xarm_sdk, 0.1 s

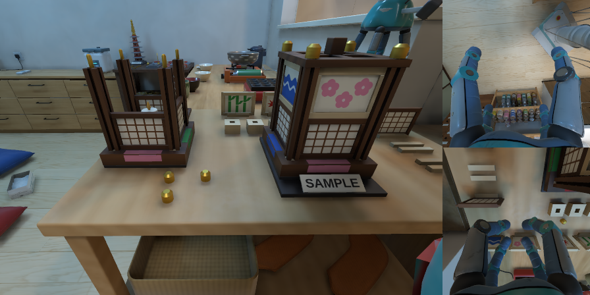R 288 -629 158, 0 0 -100, 100 8 0, 30, tips 0 -22 123, 21 0 123, 0 21 123, -21 0 123. L 338 393 332, 0 0 -100, 0 -100 0, 126, tips 0 73 123, 73 0 123, 0 -73 123, -73 0 123. Base. Head -41 30. Camera 145 -59 229, 66 -57 -50, -65 -76 0
right.set_servo_cartesian([288.3, -628.8, 157.9, 180.0, 0.0, 94.8])
right.set_gripper_position(201)
right.move_thumb(0.0, -21.8, 122.7)
right.move_index(21.3, 0.0, 123.1)
right.move_middle(0.0, 21.4, 122.9)
right.move_ring(-21.4, 0.0, 123.1)
left.set_servo_cartesian([337.6, 393.3, 332.3, -179.7, 0.1, -0.1])
left.set_gripper_position(850)
left.move_thumb(0.0, 72.7, 123.1)
left.move_index(72.8, 0.0, 123.1)
left.move_middle(0.0, -72.8, 123.1)
left.move_ring(-72.8, 0.0, 123.1)
base.move(0.0, 0.0, 0.0)
head.move(-40.7, 29.9)

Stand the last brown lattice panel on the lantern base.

right.set_servo_cartesian([245.3, -660.2, 144.0, 180.1, 0.1, 94.7])
right.set_gripper_position(202)
right.move_thumb(0.0, -21.9, 122.7)
right.move_index(21.4, 0.0, 123.0)
right.move_middle(0.0, 21.5, 122.8)
right.move_ring(-21.5, 0.0, 123.1)
left.set_servo_cartesian([337.7, 393.3, 332.2, -179.7, 0.1, -0.1])
base.move(-0.3, 0.0, 0.0)
